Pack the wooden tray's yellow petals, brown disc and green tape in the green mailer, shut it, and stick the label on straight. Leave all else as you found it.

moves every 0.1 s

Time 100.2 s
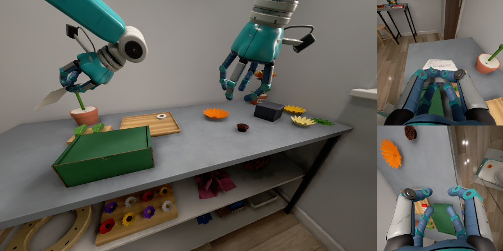C528 R529516325490593534432518429044t500471623i529500623m500529623r472500623e602460273 L416517341412547488458438566000t500507621i508500622m500494623r493500623e423452305 E508527

Lt499495497i495503497 B513532557
Lt499495497i495503498 B513535558
R499499500 L499499500t499495497i495503498 B513538558
Lt499495497i495503498 B513541557
Lt499495497i495503497 B512544555
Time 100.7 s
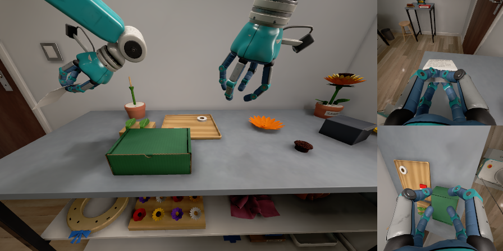C528 R529516325490593534432518429044t500471623i529500623m500529623r472500623e601460273 L416517341412547488457438566000t500507621i508500622m500494623r493500623e422452305 E508527

Lt499495497i495503497 B511546553
Lt499495497i495503497 B510549550
Lt499495497i495503498 B510552546
Lt499495497i496503498 B509555540
Lt499495497i496503498 B507557535
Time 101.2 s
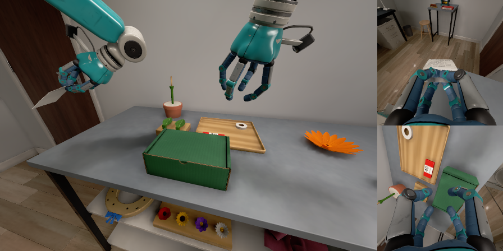C528 R529516325490594534432518429044t500471623i529500623m500529623r472500623e601460274 L416517341412547488458438566000t500507621i508500622m500494623r493500623e422452305 E508527

Lt499495497i495504498 B507559529
L500499499t499495497i496504498 B507562521
Lt499495497i496504498 B507564515
Lt499495497i496504498 B508565508
L500497498t499495497i496504498 B509566503
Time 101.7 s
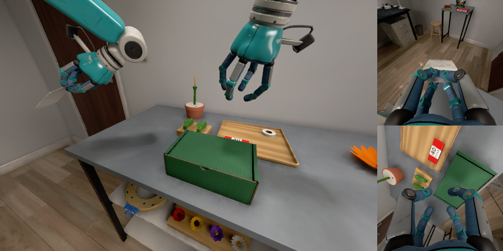C528 R529516325490593534432518429044t500471623i529500623m500529623r472500623e600460276 L416517341412547488458438566000t500507621i508500622m500494623r493500623e421452304 E508527

R500498499 Lt499495497i496504498 B508567492
L501498500t499495497i496504498
Lt499494497i495504498m500512493
Lt499495497i496504498m500511494
Lt499495497i496504498
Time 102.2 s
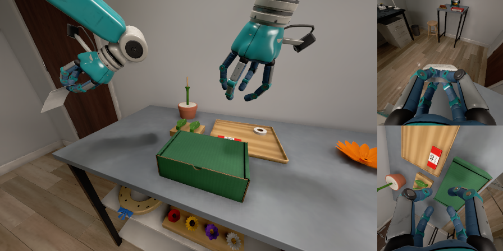C528 R529516325489593534432518429044t500471623i529500623m500529623r472500623e601460276 L417516341412547488458438566000t500507621i508500622m500494623r493500623e421452305 E508527

L495501499t499494497i496504498
Lt499494497i496504498
Lt499494497i496504498
L504497500t499495497i496504498
Lt499495497i496504498
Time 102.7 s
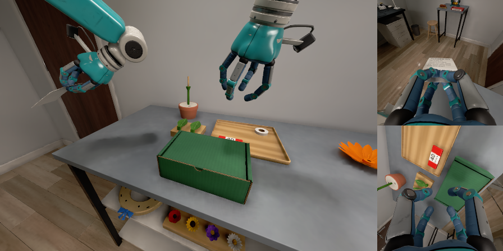C528 R529516325490594534432518429044t500471623i529500623m500529623r472500623e599460278 L417517341412547488458438566000t500507621i508500622m500494623r493500623e419452303 E508527

L499498498t499495497i496504498
R498499499 L498500499t499494497i496504498 B501500500
R500502497499503500500 L503502497500497499500t499494497i496504498
R506506491498508502500 L511501492500493498500t499495497i496504498e509500501
R508511485496514503500 L516504483501487496500t499495497i496504498e511500501
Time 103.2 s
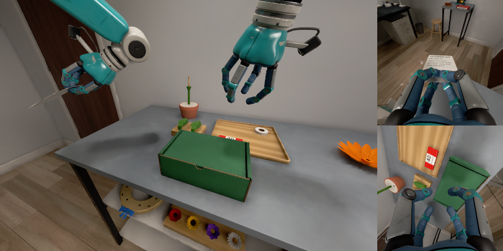C528 R530518323491594533426515435044t500471623i529500623m500529623r472500623e601461277 L420518339415549482451439562000t500507621i508500622m500494623r493500623e422452304 E508527

R503519481494518504500 L514510476502480495500t499495497i496504498e503506502
R500521480494520504500 L514512468502474494500t499494497i496504498e494508501
R498519480494519504500 L517510463503470494500t499494497i496504498e490507500
R498514484495513503500 L522507463504468495500t499494497i495504498m500512493e490505500
R498508491497508501500 L528505468503468495500t499493496i493504497m500513492r512500493e492504500
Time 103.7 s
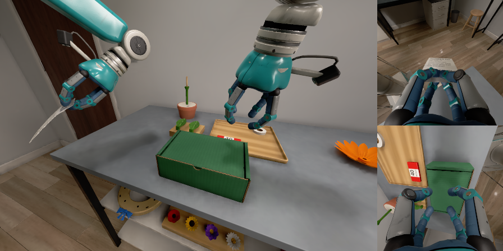C528 R530528313493596525409504459044t500471623i529500623m500529623r472500623e602466277 L431524320440559446422443524000t500507621i508500622m500494623r493500623e420455304 E508527

R499504496 L534499476503468496500t499492495i492504495m500515490r514500491
R499500499 L538494483503469497500t499492495i491504495
L541490489503469499500t499492495i491504495
L542488493503469499500t499496498i496504498m500511494r510500494
R500499499 L543487498502468499500t499496498i496504498
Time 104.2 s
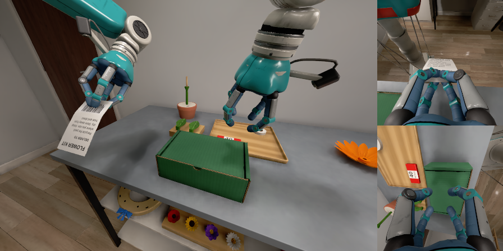C528 R530529313494597525408504461044t500471623i529500623m500529623r472500623e601467277 L454520313482564426421446472000t500507621i508500622m500494623r493500623e419455304 E508527

L542486502501468499500t499495497i495504497m501511494
L542487505501469500500t499494496i493504497m501512493r512500493
L542489507500469500500t499494496i496504498m500511493r510500494e494510501
L542492509499469500500t499495497i496504498m500511494e491519502
L541495512499469500500t499494497i495504498r511500494e490522501
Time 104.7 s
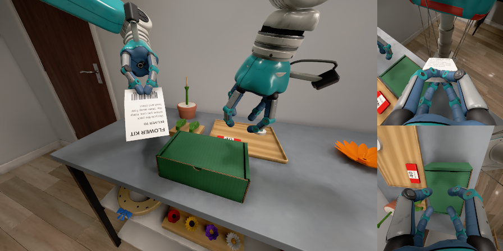C528 R530529313494597525408504461044t500471623i529500623m500529623r472500623e601467277 L479515318527564428450446432000t500507621i508500622m500494623r493500623e417459305 E508527

L542501512499468499500t499493496i494504496m500513492r512500492e490523501
Re501500500 L540507510499469498500t499493496i492504496m500515491r514500492e488527500
L538516507498469498500t499492495i491504495m500515490r514500491e486532498
L535523503497469497500t499492495i491504495e484535496
L530526498498471497500t499492495i491504495e481534493
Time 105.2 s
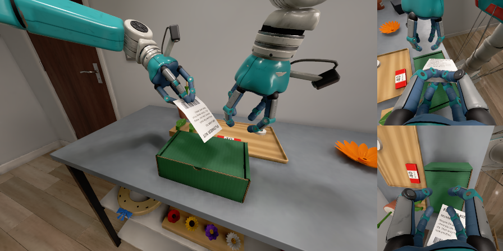C528 R530529313494597525408504461044t500471623i529500623m500529623r472500623e601467277 L501524322565560453494443418000t500506621i508500622m500494623r493500623e411475304 E508527

L523525495499475497500t499493496i492504495e484528493
L515518494499483497500t499493496i492504496e489515495
L509511495499489498500t499495497i494504497m500513492r512500493e494508497
L504505497500495499500t499496498i496504498m500511494r510500494e498504499
L501501499t499495497i496504498
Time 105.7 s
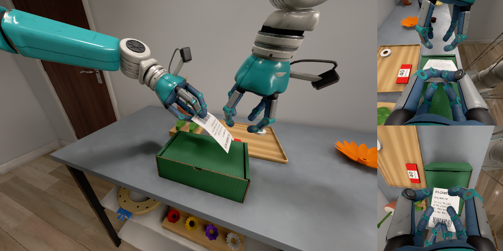C528 R530529313494597525408504461044t500471623i529500623m500529623r472500623e601467277 L507532321576557469511442419000t500507621i508500622m500494623r493500623e405484302 E508527

L500499499t499495497i496504498
L500499499500500500500t499494497i496504498
L500498499t499495497i496504498
Lt499495497i496504498
L500498498t499495497i496504498
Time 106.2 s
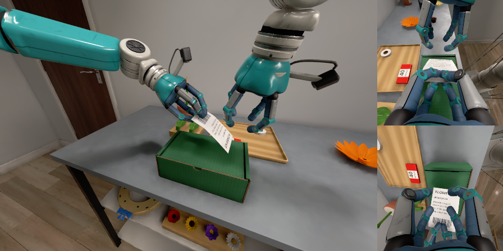C528 R530529313494597525408504461044t500471623i529500623m500529623r472500623e601467277 L507532321576557469511442419000t500507621i508500622m500494623r493500623e405484302 E508527

R500498498 L500498498t499495497i496504498
Lt499495497i496504498
Lt499495497i496504498
Lt499495497i496504498
Lt499495497i496504498
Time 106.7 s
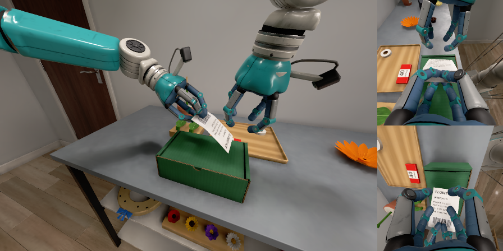C528 R530529313494597525408504461044t500471623i529500623m500529623r472500623e601467277 L507531321576557469511442419000t500507621i508500622m500494623r493500623e405483302 E508527

L499501499500499500500t499495497i496504498
L499506499500498500500t499495497i496504498
L497513499500497500500t499495497i496504498
L496520500500496500500t499495497i496504498
L494522501500496500500t499495497i496504498
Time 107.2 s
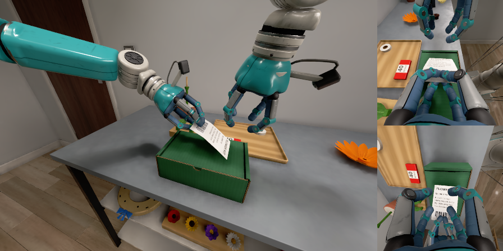C528 R530529313494597525408504461044t500471623i529500623m500529623r472500623e601467277 L506539321578557473515442420000t500507621i508500622m500494623r493500623e404487301 E508527

L493520501t499495497i496504498
L492517502t499495497i496504498
L491516502t499495497i496504498
L492514502t499495497i496504498
L494511502t499495497i496504498
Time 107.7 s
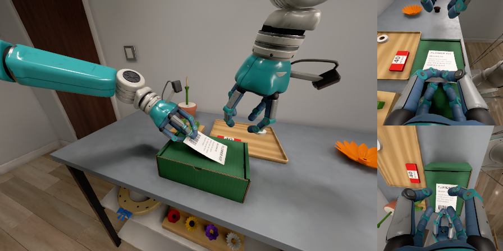C528 R530529313494597525408504461044t500471623i529500623m500529623r472500623e601467277 L502548323578557474516442420000t500507621i508500622m500494623r493500623e403493299 E508527

L496507501t499495497i496504498
Lt499495497i496504498
Lt499495497i496504498
Lt499495497i496504498
Lt499495497i496504498
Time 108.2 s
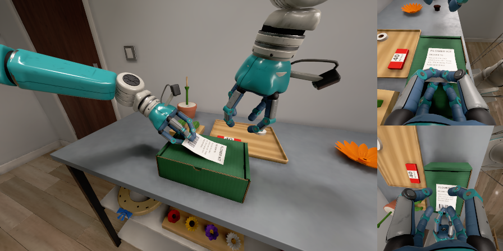C528 R530529313494597525408504461044t500471623i529500623m500529623r472500623e601467277 L501550323578557474516442420000t500507621i508500622m500494623r493500623e403495299 E508527

R498501500499500500500 Lt499495497i496504498
R496505501498500500500 Lt499495497i496504498
R492512503495500499500 Lt499495497i496504498
R486519505492499497500 Lt499495497i496504498
R482525507490499497500 Lt499495497i496504498
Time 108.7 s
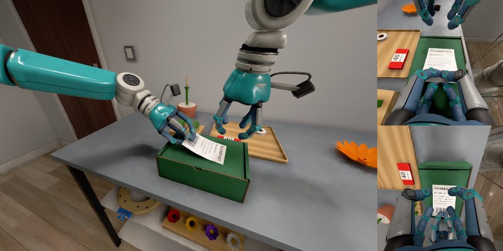C528 R525536315496599515408503460044t500471623i529500623m500529623r472500623e596471280 L501550323578557474516442420000t500507621i508500622m500494623r493500623e402495299 E508527

R481529508489499497500 Lt499495497i496504498
R484527506489499497500 Lt499495497i496504498
R488522504493499498500 Lt499495497i496504498
R492519502496500499500 Lt499495497i496504498
R496517501498500499500 Lt499495497i496504498
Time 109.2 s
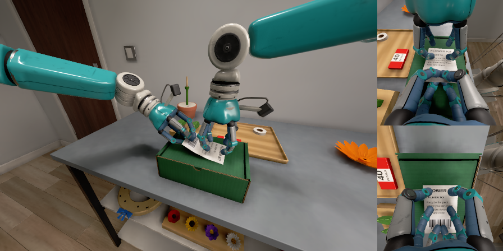C528 R519550317500600500409500459044t500471623i529500623m500529623r472500623e582480284 L501550323578557474516442420000t500507621i508500622m500494623r493500623e403495299 E508527

R499514500 Lt499495497i496504498
R500511500 Lt499495497i496504498
R501509499r499500501 Lt499495497i494504497
R501508499 Lt499493496i493504496m501513492r513500492
Rr498500502 L499497500t499492495i491505495m500514491r514500491
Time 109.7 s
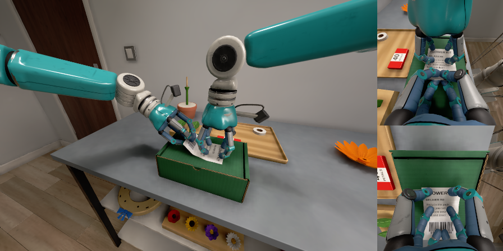C528 R518553318499600501409500458043t500471623i529500623m500528622r473500622e580483284 L501550323578557474516442420000t500507621i508500622m500494623r493500623e403495299 E508527

Rm500501501 Lt499492496i491505495m500515491r515500491
Rr497500503 Lt499492495i491504495
R501506498 Lt499496498i496502498m500508496r508500496
R500503499m500502501r496500503 Lt500500499i501500500m500501500r501500500
R500502499 Lt500502500i502500500m500498500r498500500
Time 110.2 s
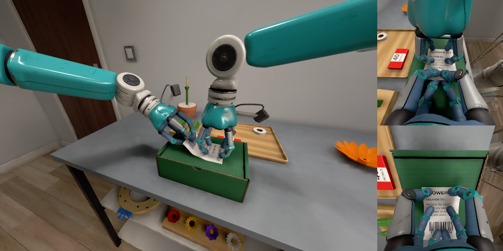C528 R518553318499600501409500459043t500471623i529500623m500528623r474500622e580483284 L501550323578557474516442420002t500508621i509500622m500493624r492500623e403495299 E508527

Rm500502501r495500503 L499498500t500503500i503500500m500497500r497500500
Rm500502501r494500503 L496498501t500504500i503500500m500496499r496500499
L491499503t500507500i507500500m500490499r491500499e495496499
Rm500502501r493500503 L486499505t500506501i506500501m500490499r491500499
Rm500501500 L483499506t500505501m500490499r491500499
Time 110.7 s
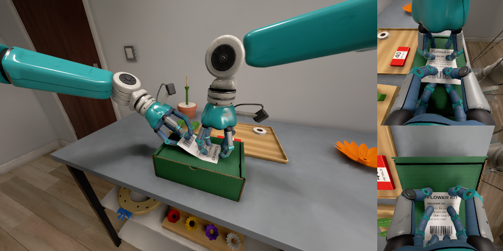C528 R518553318499600501409500459045t500471623i529500623m500529624r472500624e580483284 L497550325578557474516442420019t500516622i516500622m500483623r483500623e401494298 E508527

Rm500499500r494500502 L481498506t500503501i503500501m500495500
L479496506t500502501m500499500r496500500
R501499499 L478491507t500504501i504500500m500499501r498500501
R501494499 L476484508r500500501
R496492501r496500501 L473477510t500505500i505500500m500496500r498500500
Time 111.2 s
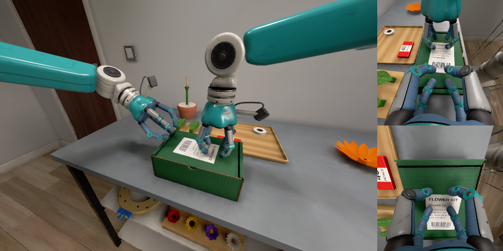C528 R518552318500600500409500459044t500471623i529500623m500528624r468500625e580482284 L485545329578557474516442420028t500520623i520500623m500480623r479500623e394492296 E508527

R486494504r501500499 L470473510i504500500m500497500r498500500
R485500504r504500498 L469473509t500505500i505500500m500495500r496500500
R492506501e490501501 L472475509t500503500e487483495
R499507500 L479479508t500503500i504500500m500497500r497500500
L486485505i502500500
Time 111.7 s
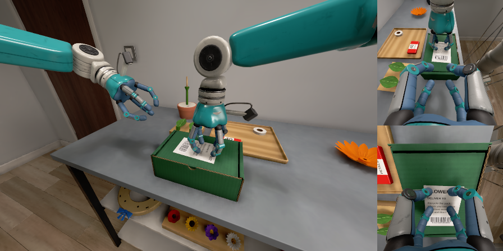C528 R513553320500600500409500459044t500471623i529500623m500528624r471500623e574482285 L471532335578557474516442420038t500526623i526500623m500474623r475500623e386483293 E508527

R501499499 L491492502
R501494499
R496492501
R487494504
R484500504
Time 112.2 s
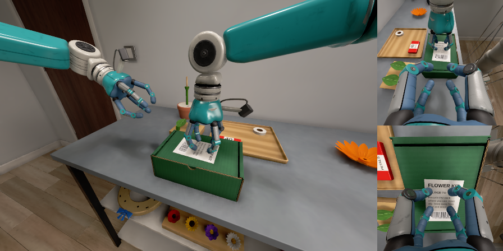C528 R510551321500600500409500459044t500471623i529500623m500528624r471500623e572482285 L469531335578557474516442420039t500527623i526500623m500474623r474500623e385483292 E508527

R491506502
R499507500
hold
R501499498
R501494499
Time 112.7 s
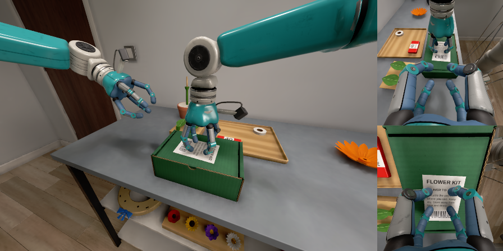C528 R509553321500600500409500459044t500471623i529500623m500528624r471500623e569483285 L469531335578557474516442420039t500527623i526500623m500474623r474500623e385483292 E508527

R496492501
R486494504
R485500504
R492506502
R499507500
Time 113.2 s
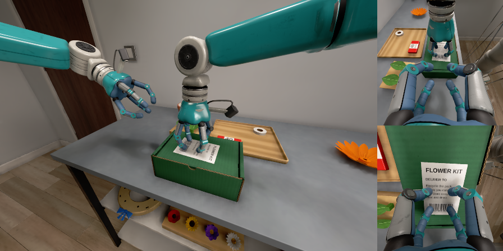C528 R504553323500600500409500459044t500471623i529500623m500528624r471500623e564484285 L469531335578557474516442420039t500527623i526500623m500474623r474500623e385483292 E508527

hold
R500499499
R500494499
R501484499501500501500t500498500i501500501m500502500r498500501
R501473498504500502500i501500500r499500500
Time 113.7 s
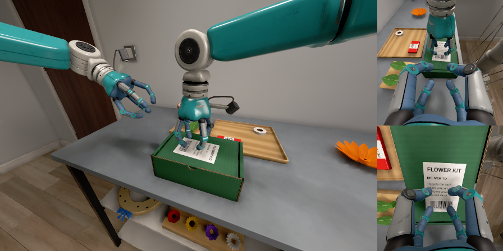C528 R504549323499600502409500459045t500470623i529500623m500529624r471500624e564482285 L469531335578557474516442420039t500527623i526500623m500474623r474500623e385483292 E508527

R500469498506500503500t500496500i504500500m500504500r496500500
R500472498508500505500e519481501
R500476498510500506500t500495500i506500500m500505500r495500500
R501477498511500505500i504500500r496500500
R501477498511500505500t500495500i505500500m500506500r495500500
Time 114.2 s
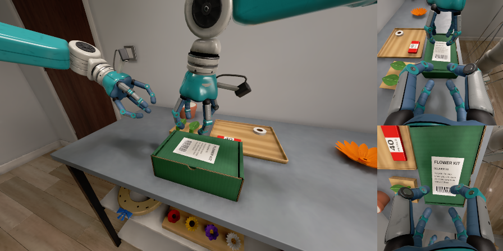C528 R504535323491598520409500459056t500465623i535500623m500534624r465500623e574473285 L469531335578557474516442420039t500527623i526500623m500474623r474500623e385483292 E508527

R500476498510500506500i504500500r496500500
R500479498509500505500t500496500i504500500m500505500r495500500
R500484499507500504500i503500500r497500500
R500489499505500503500
hold
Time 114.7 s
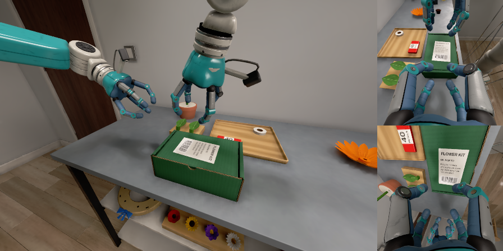C528 R504526323483593533409498459066t500460623i539500623m500540624r461500623e582469284 L469531335578557474516442420039t500527623i526500623m500474623r474500623e385483292 E508527

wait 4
L500499499
R500499499
hold
hold
R499505500497500498500
R497513500493501496500
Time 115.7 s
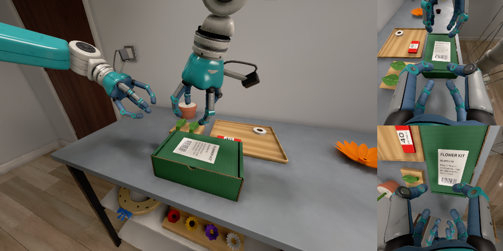C528 R504528323485594529409498459066t500460623i539500623m500540624r461500623e581469284 L469531335578557474516442420039t500527623i526500623m500474623r474500623e385483293 E508527

R495525501488502494500
R493535502483502491500
R493537501483502491500
R494532501486502493500
R497526500491502496500
